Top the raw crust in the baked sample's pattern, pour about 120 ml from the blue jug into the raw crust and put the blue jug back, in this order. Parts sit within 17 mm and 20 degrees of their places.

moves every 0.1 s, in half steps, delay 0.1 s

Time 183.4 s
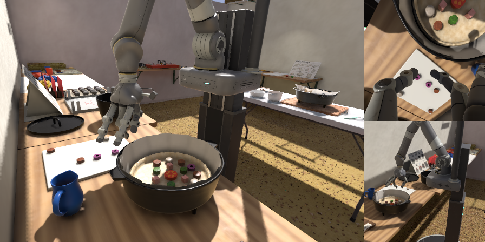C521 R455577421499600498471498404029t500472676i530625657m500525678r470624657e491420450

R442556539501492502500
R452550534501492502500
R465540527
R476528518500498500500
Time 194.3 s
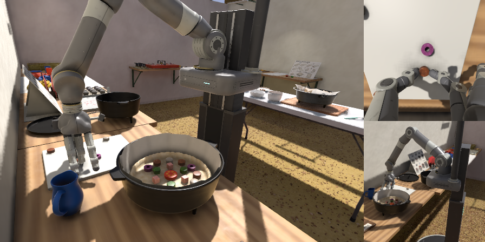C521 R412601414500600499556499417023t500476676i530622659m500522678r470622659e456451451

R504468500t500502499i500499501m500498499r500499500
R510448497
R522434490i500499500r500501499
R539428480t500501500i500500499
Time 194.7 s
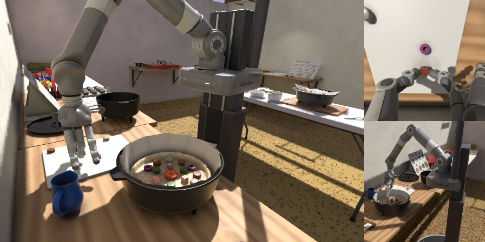C521 R413593414500600499556499417022t500476676i530621660m500521678r470617663e458446453

R555428471i500500499e555442492
R564432467i500501500
R567440465501498497500
R572450464
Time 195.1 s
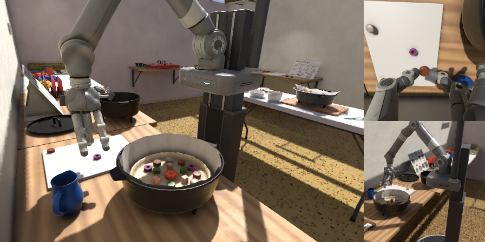C521 R426577408500600498556499417022t500476676i530622660m500521678r470619662e470433452

R577460462i500500499
R582470459500498500500i500501499
R586482457
R586490457499498498500
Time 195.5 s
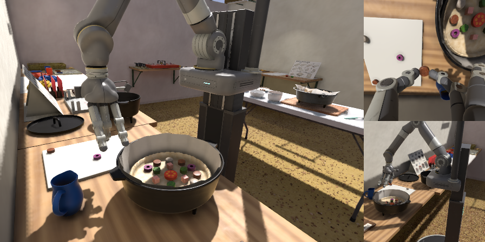C521 R443569399500600498557498418022t500476676i530619662m500521678r470619662e481425451

R586496457
R586500457
R581504457499498498500
R575510462
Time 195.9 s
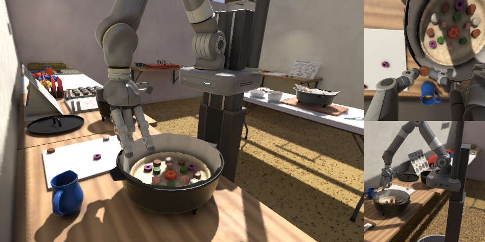C521 R462568389501600498557498418022t500476676i530619662m500521678r470619662e490422446

R560516471
R543518478
R527514487
R514508492
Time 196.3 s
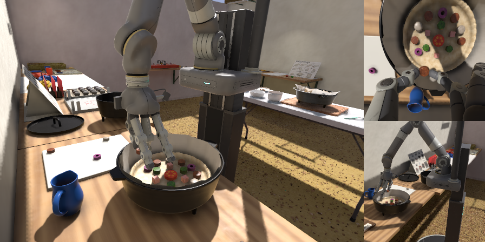C521 R474572383501600498558497418022t500476676i530619662m500521678r470619662e494423440

R505504497
hold
hold
hold
R500530500
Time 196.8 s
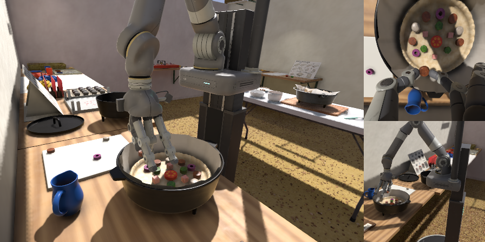C521 R475573383502600498558497418022t500476676i530619662m500521678r470619662e495424439

R502562499
R501578497
R499576498
R498558501
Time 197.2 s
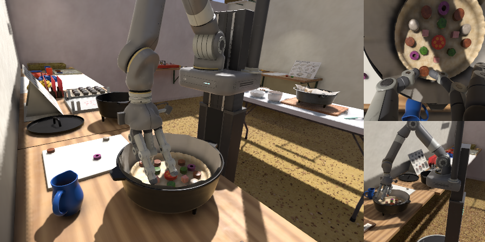C521 R475584382502600498558497418022t500476676i530619662m500521678r470619662e491430433

R501536502
R501516502
hold
hold
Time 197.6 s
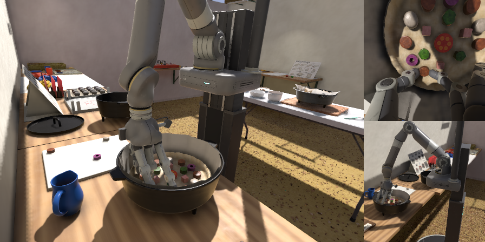C521 R475593382502600498558497419022t500476676i530619662m500521678r470619662e489436428

Ri500502498r500502498
Ri500501499m500499500r500501499
Rt500499500i500501500m500501500r500501500
Rt500497500i500501499m500502500
Rm500503500
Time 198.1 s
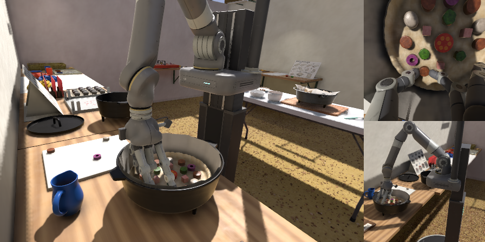C521 R475593382502600498558497419023t500476676i530618663m500522678r470618663e489436428

Rt500497500r500501500
Ri500500501
hold
R500496500i500500501
